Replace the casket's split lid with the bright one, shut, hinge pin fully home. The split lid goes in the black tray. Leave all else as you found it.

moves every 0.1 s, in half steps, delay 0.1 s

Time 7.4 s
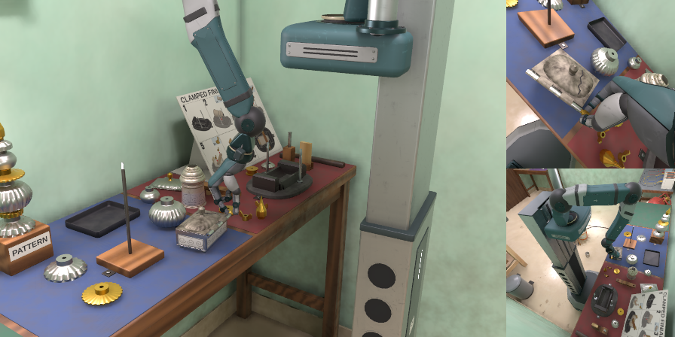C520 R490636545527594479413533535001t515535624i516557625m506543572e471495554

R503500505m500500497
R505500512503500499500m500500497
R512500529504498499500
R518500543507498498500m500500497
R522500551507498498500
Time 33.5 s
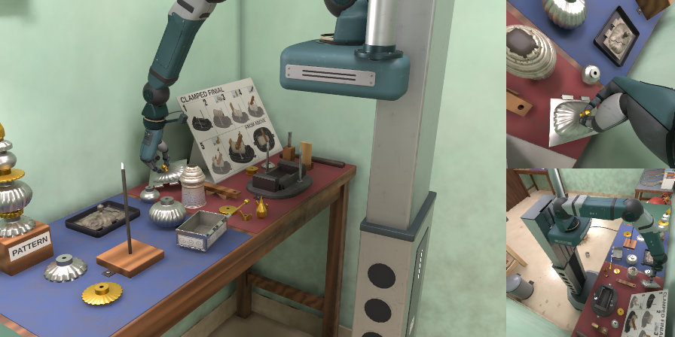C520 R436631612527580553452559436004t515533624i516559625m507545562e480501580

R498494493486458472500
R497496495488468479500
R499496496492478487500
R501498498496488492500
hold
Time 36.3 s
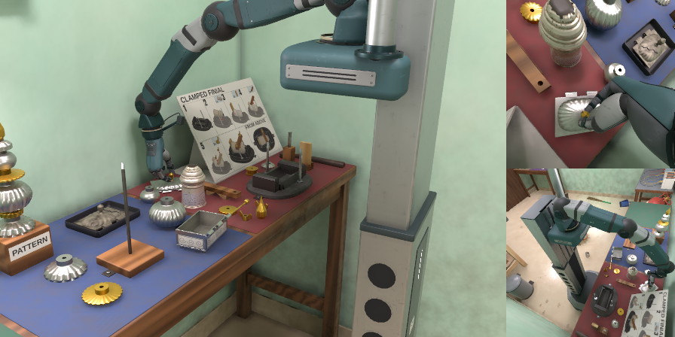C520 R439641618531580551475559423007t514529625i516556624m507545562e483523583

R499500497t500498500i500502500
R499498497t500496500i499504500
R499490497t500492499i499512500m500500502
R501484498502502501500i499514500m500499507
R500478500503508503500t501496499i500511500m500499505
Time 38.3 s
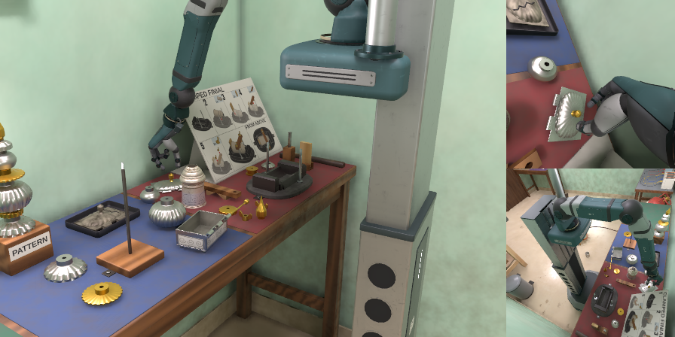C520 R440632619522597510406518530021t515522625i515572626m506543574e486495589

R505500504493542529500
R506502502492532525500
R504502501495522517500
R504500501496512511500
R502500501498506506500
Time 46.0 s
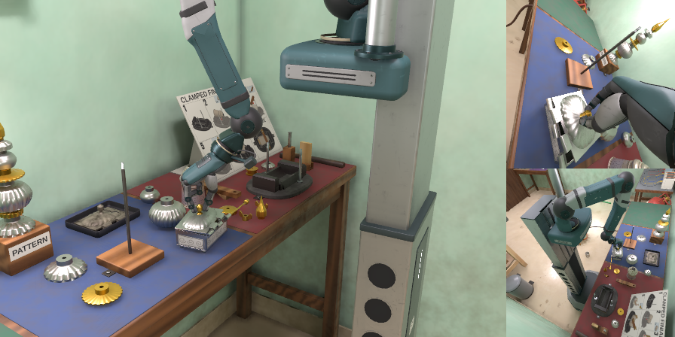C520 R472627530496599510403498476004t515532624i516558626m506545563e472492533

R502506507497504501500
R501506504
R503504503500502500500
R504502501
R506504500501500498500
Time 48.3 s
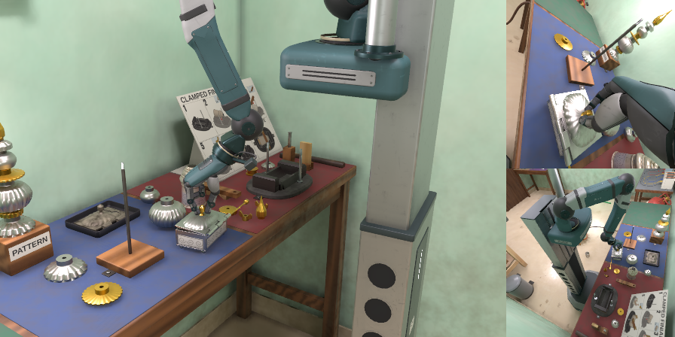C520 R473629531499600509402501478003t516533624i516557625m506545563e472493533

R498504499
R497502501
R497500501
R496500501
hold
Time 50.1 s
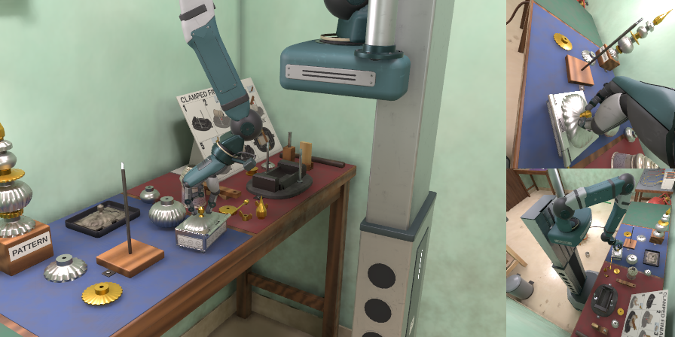C520 R472629531499600510402501478017t516524624i515567625m506544565e472492534

R497474510501504498500i500502500m500500506
R495470522499508496500m500500506
R486470539499514496500m500500502
R482474557500520494500m500500502
R485484573499524489500m500500502
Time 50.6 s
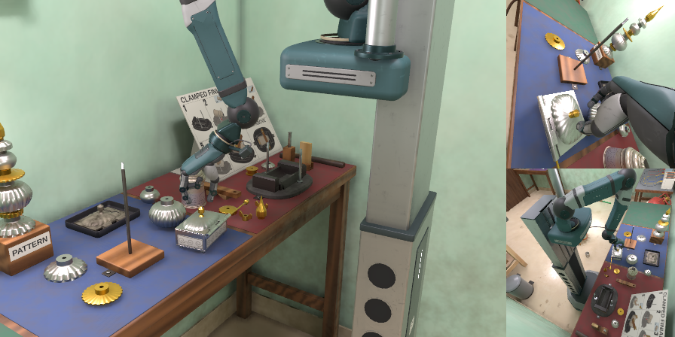C520 R470622537502600509401503486021t515521624i515572625m506544573e473482542

R495496582498528487500
R517504581496528486500
R540506573497528484500
R564508562495528482500
R584512554495528482500
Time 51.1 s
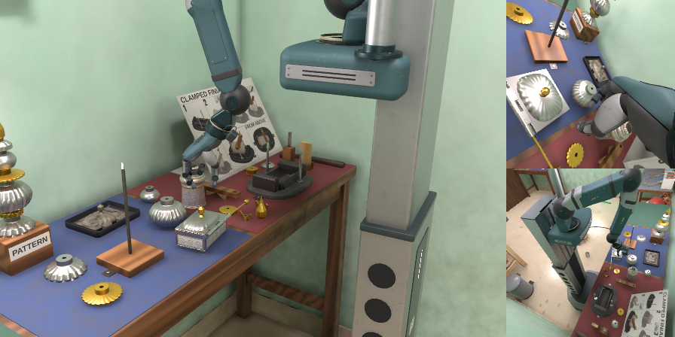C520 R475621557517598504402517512021t515522624i515572625m506543574e477478561

R588522547495526484500
R582528540494526486500
R566530531495522488500
R549528524496516492500
R531522516497510495500
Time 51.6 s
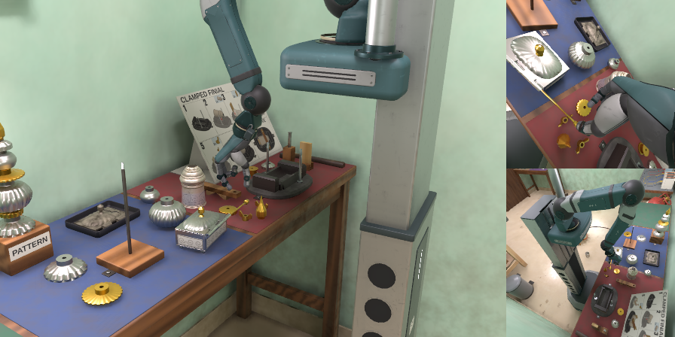C520 R496628566530595493411531533021t515522624i515572625m506543574e481487578

R516514509499506497500
R507506504
hold
hold
hold
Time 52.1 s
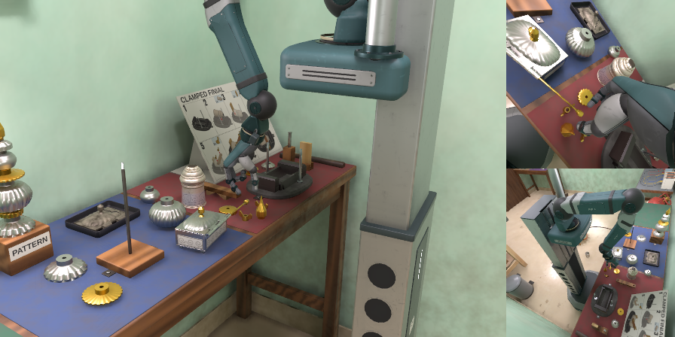C520 R499630568531595491413532536021t515522624i515572625m506543574e481489580

hold
R499510502t500505500i500496500
R499520504
R499528504t500505500i500496500
R499536502500500500500t500504500i500496500
R499530502t500504500i500496500
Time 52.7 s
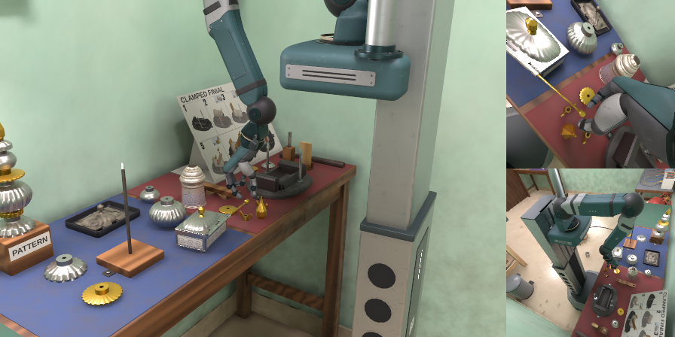C520 R499637569531594491413533536014t515527624i515568625m506543574e481495581

R499520502t500504500i500495500
Rt500504500i500495500
Rt500504500i500495500
Rt500504500i500495500
Rt500504500i501495500
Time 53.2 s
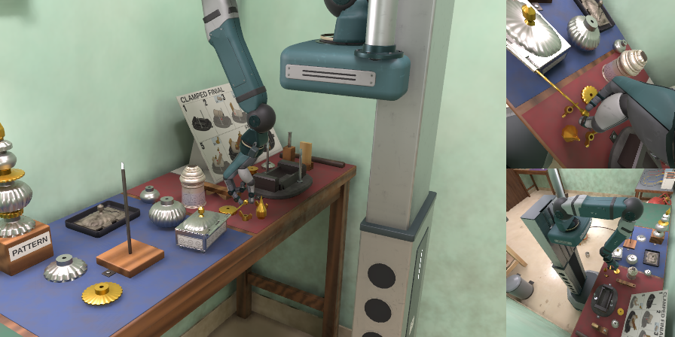C520 R499639569531595491413532536005t515533624i515561625m506544574e481498582

R500500500t500505500i501495500
Rt500499500i501495500
Rt500503499i500497499
Rt501509497i501493497m500500498
Rt501515495i501489495m500500497
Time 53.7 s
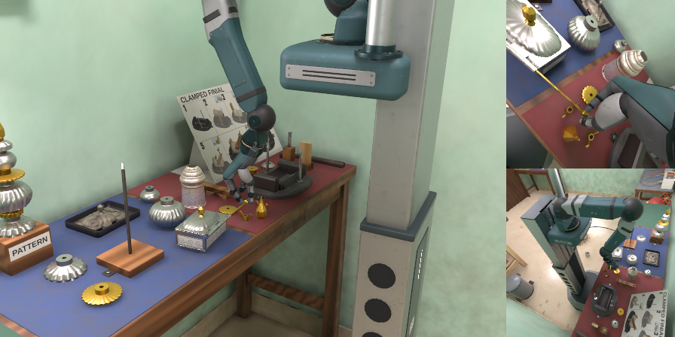C520 R499639569531595491413532536002t515534625i516557625m506544574e481498582

Ri502488495
Rt501514496i502488496m500500497
R500496500m500500497
R501490498m500500497
R501488496m500500497
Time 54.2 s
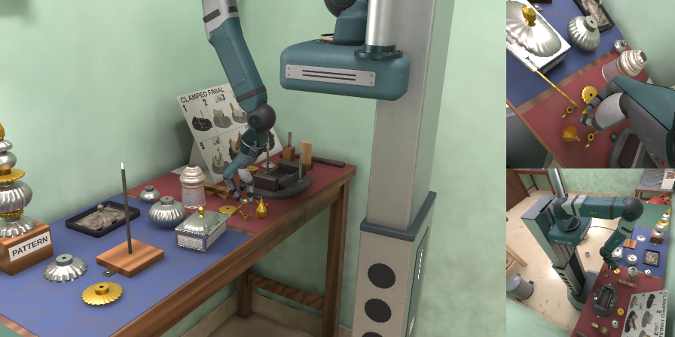C520 R499638569531595491413532536000t515536624i516558625m506544569e481497581

R499488491
R494492486497502501500t501512496m500500497
R492498479497502501500
R489500474496500501500i502487495m500500497
R488500471496502501500
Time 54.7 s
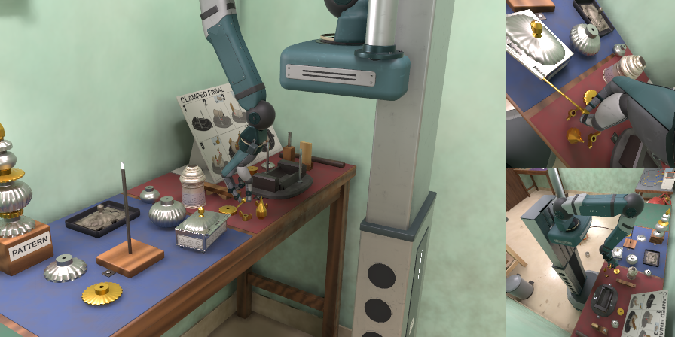C520 R497637564531595489413533536000t515536624i516558625m507544566e479495577

R489500476495502503500m500500497
R491500481
R495500488
hold
hold
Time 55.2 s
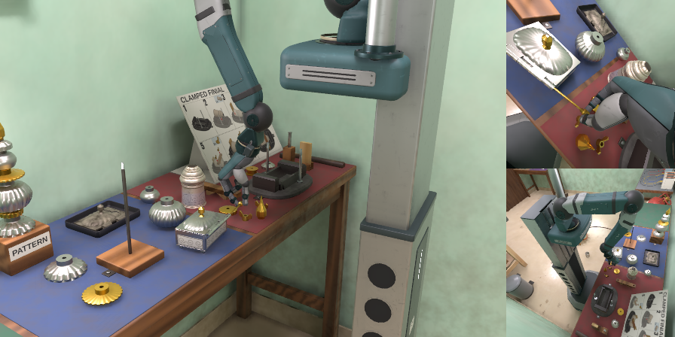C520 R496637560529595487413532536000t515535624i516557625m507544563e477496572

hold
R496500492
R494500486497500501500
R491500476496502501500
R485498468495502503500
R484498464495502503500
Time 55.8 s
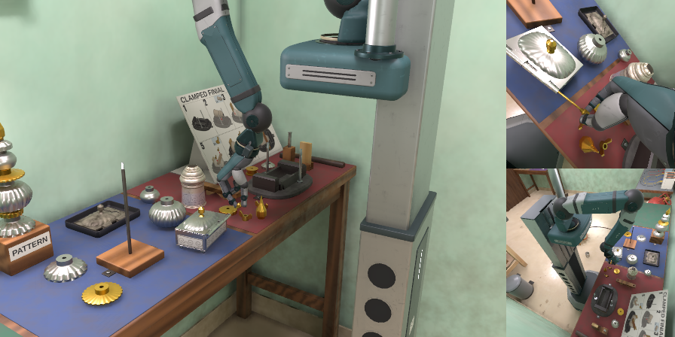C520 R494637556529594484413533536000t515535624i516557625m507544563e475496566

R485500462493502502500
R484500464494502500500
R485500468494502500500
R488500473
R491500481497500501500
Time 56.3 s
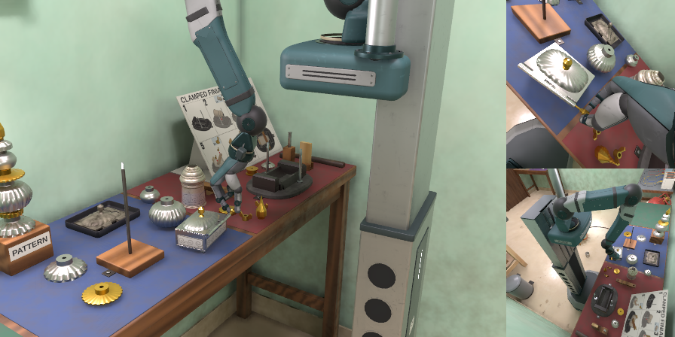C520 R490637547528594479413534536001t515535624i516557625m507544563e472495556

R493500487497500501500
R497500491
hold
hold
hold
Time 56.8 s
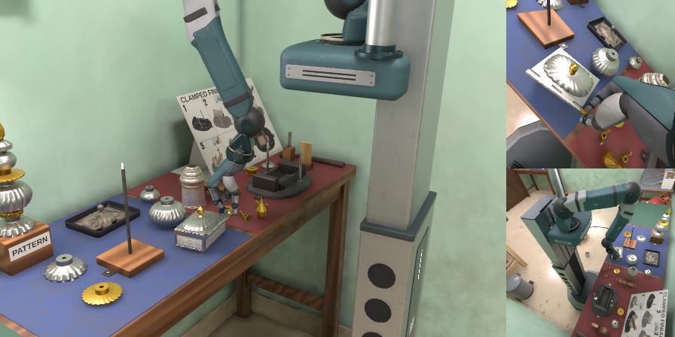C520 R489637545527594478413534536001t515535624i516557625m507544563e472495553

R499500497t501507498i501494498
Rt500499500i500499500
R499498497t500498500i500502500
R499496497t500496500i499504500
R501490498t500490500i499511500m500500502
R503482499t500480500i499522500m500499507
R504470499t500483500i500518500m500499506
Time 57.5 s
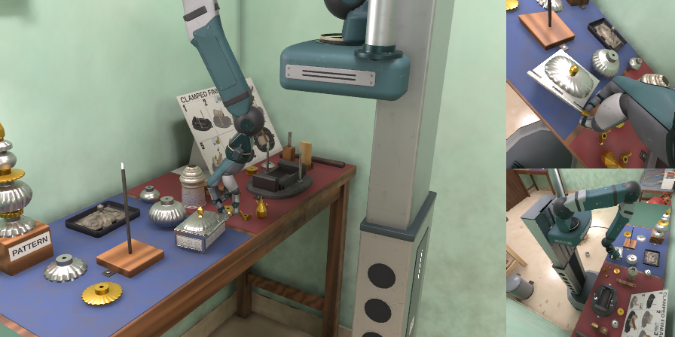C520 R489635544527594478413534536012t515528625i515565626m507544564e472493553

R506456500t500490500m500500506
R515442500m500500505
R521436500500502500500m500500505
R523440499
R523448499
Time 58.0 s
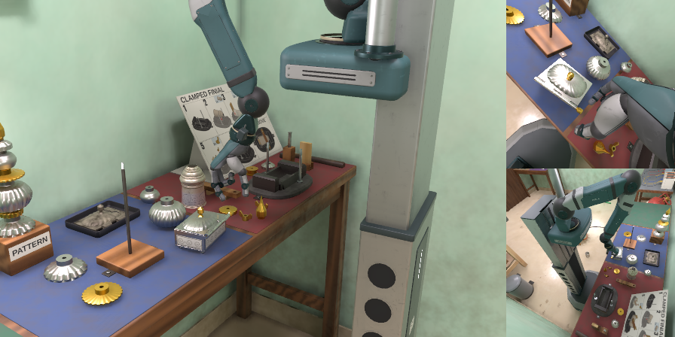C520 R493621544527594478413533537032t515514625i515580625m507543573e475478553

R519464500
R515478500500502500500
R508490500
R503498499
hold
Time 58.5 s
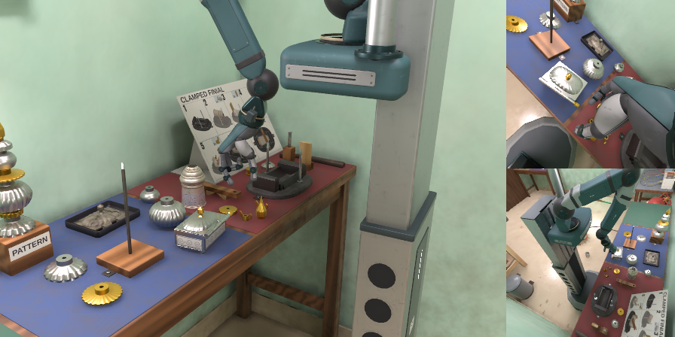C520 R497613544526594478413533537033t515514625i515580625m507543574e477473553

hold
hold
hold
hold
hold
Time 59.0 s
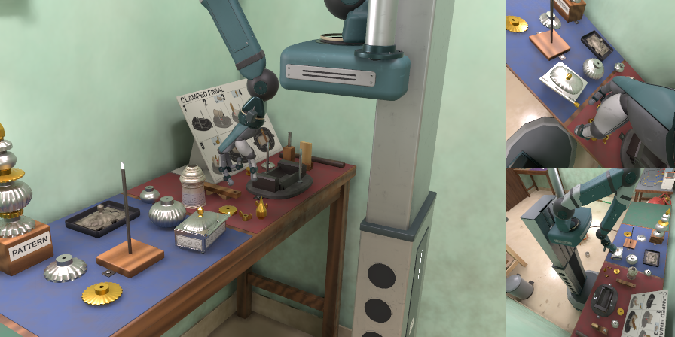C520 R497614544526594478413533537033t515514625i515580625m507543574e477473553

hold
hold
hold
hold
hold
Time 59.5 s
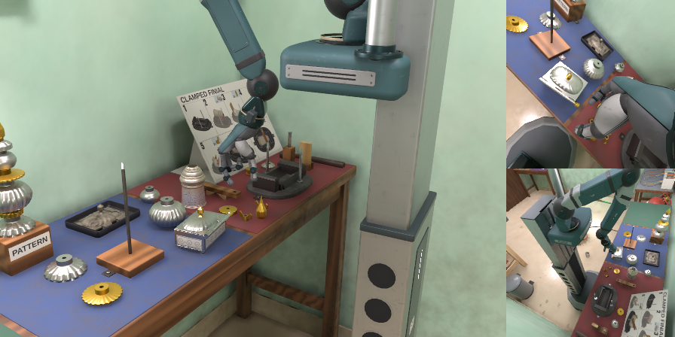C520 R497614544526594478413533537033t515514625i515580625m507543574e477473553

done
